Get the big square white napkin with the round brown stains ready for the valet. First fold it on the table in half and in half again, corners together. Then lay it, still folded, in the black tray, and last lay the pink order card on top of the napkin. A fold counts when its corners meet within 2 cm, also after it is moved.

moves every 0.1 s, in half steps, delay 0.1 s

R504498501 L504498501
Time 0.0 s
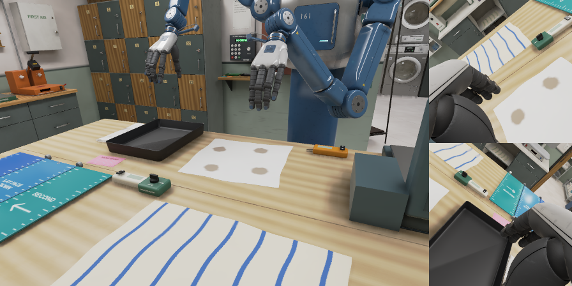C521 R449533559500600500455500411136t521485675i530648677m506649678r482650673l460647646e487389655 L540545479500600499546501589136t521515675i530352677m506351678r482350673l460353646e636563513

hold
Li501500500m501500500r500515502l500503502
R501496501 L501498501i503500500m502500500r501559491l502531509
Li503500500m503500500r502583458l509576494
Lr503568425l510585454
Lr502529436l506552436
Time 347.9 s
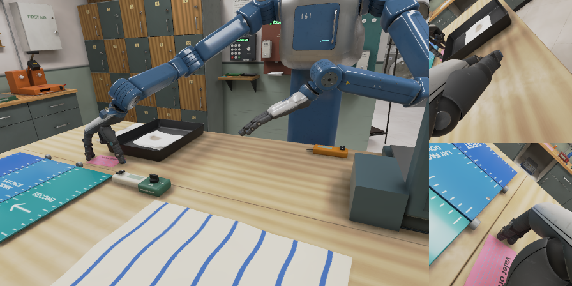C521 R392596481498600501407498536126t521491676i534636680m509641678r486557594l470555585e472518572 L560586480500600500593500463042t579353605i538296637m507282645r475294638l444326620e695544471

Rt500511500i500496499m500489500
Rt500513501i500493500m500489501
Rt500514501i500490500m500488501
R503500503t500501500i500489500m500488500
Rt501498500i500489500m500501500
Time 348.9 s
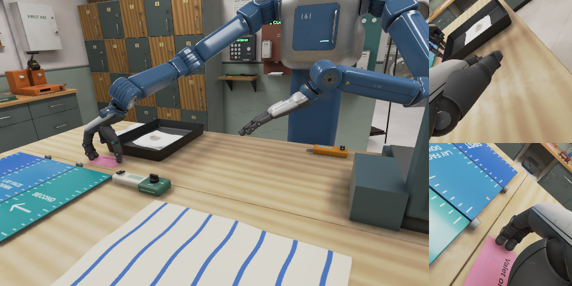C521 R392596481499600500407499536098t521505677i533623678m509625678r486557590l470556581e472518572 L560586480500600500593500463042t579353605i538296637m507282645r475294638l444326620e695544471

Rr500500496
Rt501512500r500501496l500501497
Rr500501496l500500497
hold
R503486503r499501496l500501497
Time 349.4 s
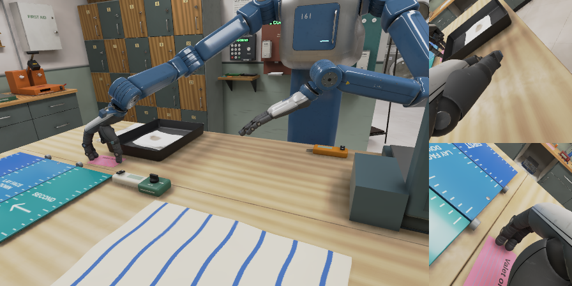C521 R392596481499600501407499536098t521505677i533623678m509625678r486558584l470557576e472518572 L560586480500600500593500463042t579353605i538296637m507282645r475294638l444326620e695544471

R503470503
R503454503499500501500
R504446504r500502498l500501498
R507440507
R512434511
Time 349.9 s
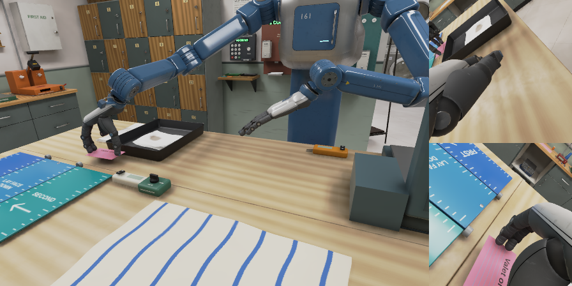C521 R392587481498600500407498536098t521505676i533623678m509626678r486560580l469559573e470517575 L560586480500600500593500463042t579353605i538296637m507282645r475294638l444326620e695544471

R512436514
R512444514
R509460511
R506480505
R504494501
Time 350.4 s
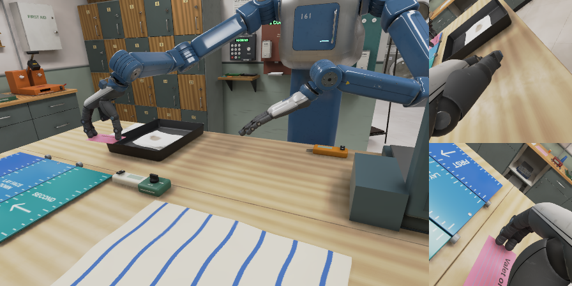C521 R394573484498600500407498536098t521505676i533623678m509626678r486560580l469560572e467513581 L560586480500600500593500463042t579353605i538296637m507282645r475294638l444326620e695544471

hold
hold
R518494519e495498512
R534494539e489504539
R550494561500502500500e487510561
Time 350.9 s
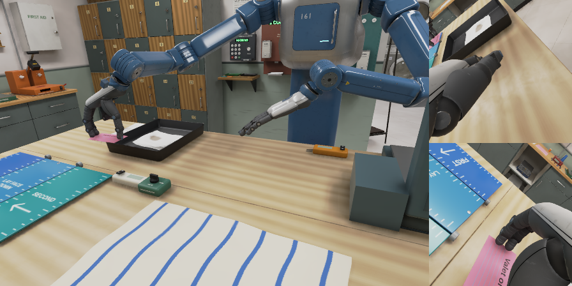C521 R397573486498600500407498536098t521505676i533623678m509626678r486560580l469560572e466513582 L560586480500600500593500463042t579353605i538296637m507282645r475294638l444326620e695544471

R562496572500504497500e491512570
R567496577e491508575
R567498577501504496500e492504571
R566498579e493500570
R565498578504504496500e496496567
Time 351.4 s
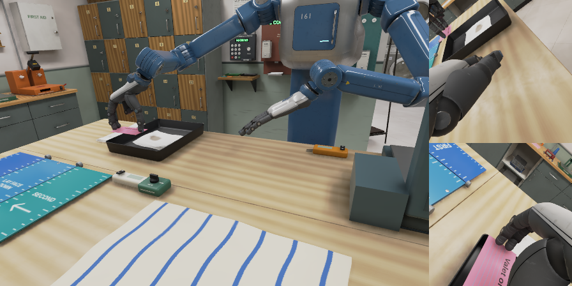C521 R413573505498600499408498539098t521505676i533623678m509626678r486560580l469560572e463515604 L560586480500600500593500463042t579353605i538296637m507282645r475294638l444326620e695544471

R565504578
R563512573501504496500
R556526567
R548536557503502497500
R539544546503502497500
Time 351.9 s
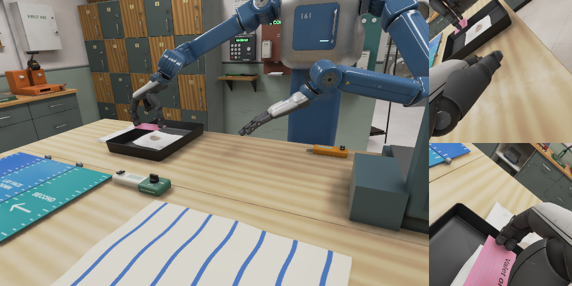C521 R428577523498600499409499541098t521505676i533623678m509626678r486560580l469560572e463513624 L560586480500600500593500463042t579353605i538296637m507282645r475294638l444326620e695544471

R531544534503502497500
R522536523e503506508
R513528515
R506522508
R504522504
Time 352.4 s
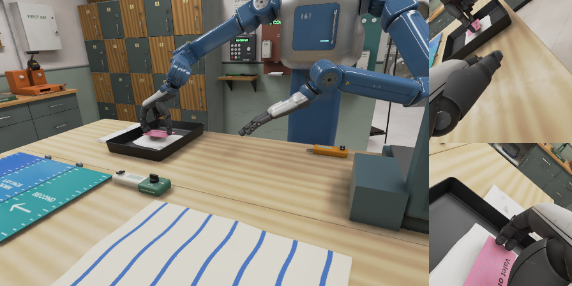C521 R434587530499600500409499542098t521505676i533623678m509626678r486560580l469560572e464514630 L560586480500600500593500463042t579353605i538296637m507282645r475294638l444326620e695544471

R504524501
R503522503
R501514501
hold
R503496500
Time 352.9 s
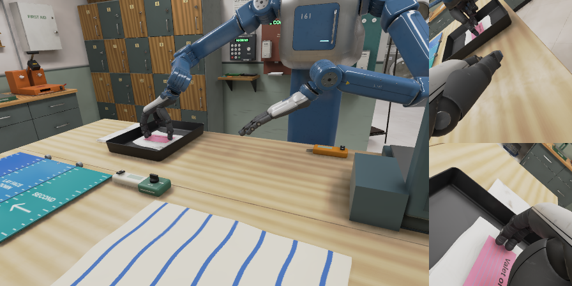C521 R434593530500600501409500542098t521505676i533623678m509626678r486560580l469560572e465517630 L560586480500600500593500463042t579353605i538296637m507282645r475294638l444326620e695544471

hold
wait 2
Rt500510500i500498500m500494499r500501501l501499501
Rt500502501i500505501m500502500r500499502l501499502
Rt500493500i500511500m500510500r500498507l501498506
Rt500489500i500513500m500512500r500497512l501498507
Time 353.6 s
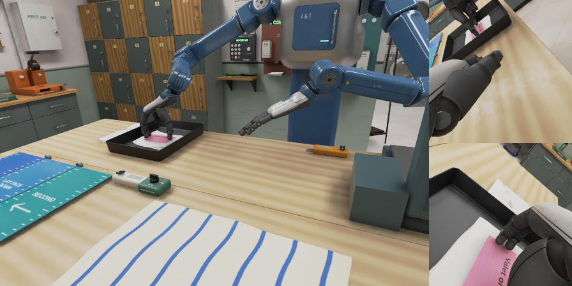C521 R434593530500600501409500542099t521506677i533626679m509628678r486560581l469558574e465517630 L560586480500600500593500463042t579353605i538296637m507282645r475294638l444326620e695544471

Ri500512499m500510500
Rt500495500i500505500r500499506l500499502
Ri500501500m500501500l500500502
Rm500499500l500500502
Rl500500502
Rl500500502
hold
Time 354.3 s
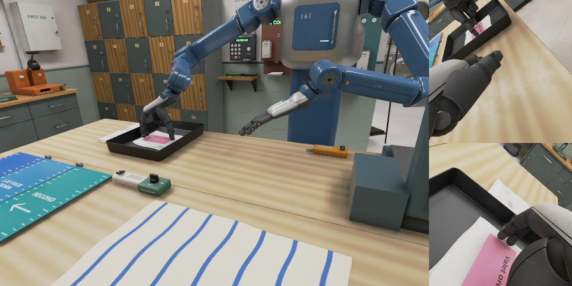C521 R434593530500600501409500542123t521495677i533638678m509639678r486557593l469556583e465517630 L560586480500600500593500463042t579353605i538296637m507282645r475294638l444326620e695544471

R504494501l501499502
hold
R501496501
hold
hold
hold
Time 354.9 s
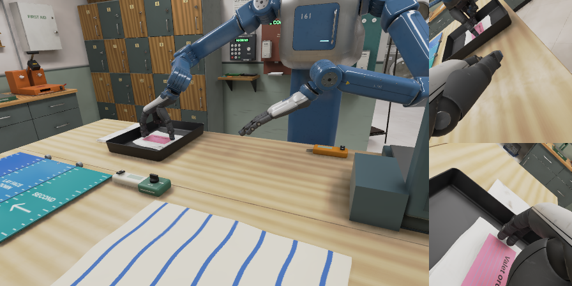C521 R434593530500600501409500542123t521495677i533638678m509639678r486557593l470555585e465517630 L560586480500600500593500463042t579353605i538296637m507282645r475294638l444326620e695544471

R504476501
R504452501
R501436501
R501434501
R499418504e486470498
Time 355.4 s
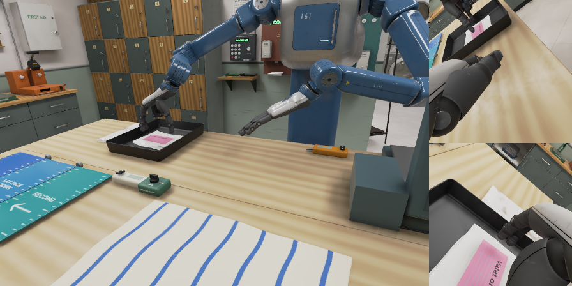C521 R434583530499600500409499542123t521495677i533638678m509639678r486557593l470555585e464514631 L560586480500600500593500463042t579353605i538296637m507282645r475294638l444326620e695544471

R493404510e480456507
R476406532500490500500
R460422556501478499500
R451442569500474497500
R452458570499474499500
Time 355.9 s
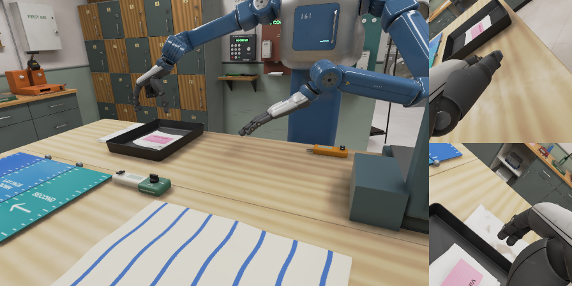C521 R428562538499600501405499533123t521495677i533638678m509638678r486557593l470555585e459498639 L560586480500600500593500463042t579353605i538296637m507282645r475294638l444326620e695544471

R454466566499476499500
R456468563500478500500
R456466560500478500500
R455466564500476500500e519358544
R448462572497474500500e530360541
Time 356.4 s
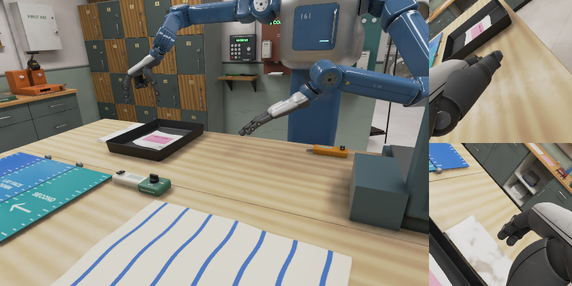C521 R416554554500600501401500511123t521495677i533638678m509638678r486557593l470555585e460463658 L560586480500600500593500463042t579353605i538296637m507282645r475294638l444326620e695544471

R454464569497478500500
R464472554497484500500
R480484531499490501500
R494492513
hold
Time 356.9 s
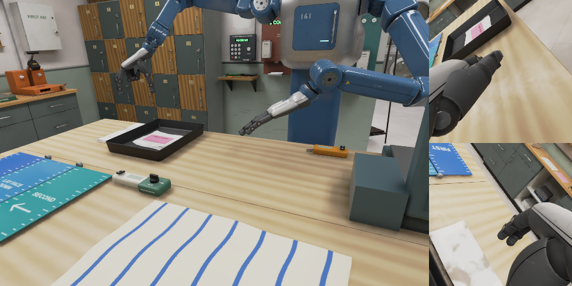C521 R406548568500600499400500495123t521495677i533638678m509638678r486557593l470555585e467435666 L560586480500600500593500463042t579353605i538296637m507282645r475294638l444326620e695544471

hold
hold
hold
hold
R501496501
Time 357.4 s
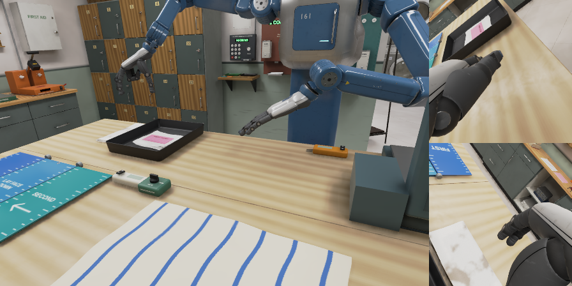C521 R406548568500600499400500495123t521495677i533638678m509638678r486557593l470555585e468435666 L560586480500600500593500463042t579353605i538296637m507282645r475294638l444326620e695544471

hold
hold
hold
hold
hold
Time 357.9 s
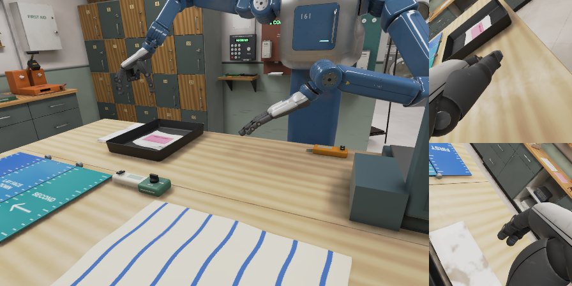C521 R406548568500600500400500495123t521495677i533638678m509638678r486557593l470555585e468435666 L560586480500600500593500463042t579353605i538296637m507282645r475294638l444326620e695544471

done
